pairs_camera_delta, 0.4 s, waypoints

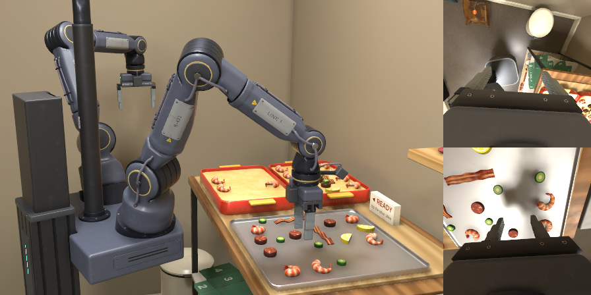R 201 201 1261, -1 97 26, 19 26 -95, 58. L -319 -159 1931, 0 97 26, 95 -8 30, 110. Base. Camera 601, 0 -97 -25

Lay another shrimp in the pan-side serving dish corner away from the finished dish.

R: position x=+35 y=+49 z=-63 rotation rx=-0.2 ry=+2.4 rz=+0.8 | L: position x=+0 y=+0 z=+0 rotation rx=+0.0 ry=+0.0 rz=+0.1 | base forward=+0 left=+0 turn_left=+0.0
